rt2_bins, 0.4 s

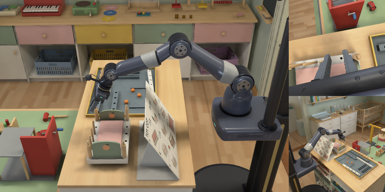R 791 45 177, 49 6 -87, 10 -99 -1, 30. Base. Camera 509 1391 1196, 1 -81 -58, -100 0 -2

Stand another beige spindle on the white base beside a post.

0 131 48 131 127 127 103 186 128 128 128
